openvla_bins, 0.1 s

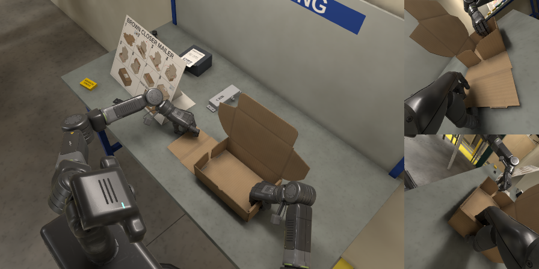R 196 253 1156, 0 60 80, -80 -48 36, 3, tips 16 35 124, 21 53 125, 3 51 124, -13 49 121, -28 50 109. L -57 7 1369, 24 65 72, -90 -12 41, 28, tips 15 -17 107, 16 -77 108, 6 -43 74, -10 -40 66, -21 -39 60. Base. Camera 1107, 0 -60 -80

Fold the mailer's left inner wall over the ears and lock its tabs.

128 128 128 128 128 128 0 128 128 128 128 128 128 128 128 128 128 128 128 128 128 128 128 126 125 126 135 123 67 128 128 128 128 128 128 128 128 128 128 128 128 128 128 128 128 128 128
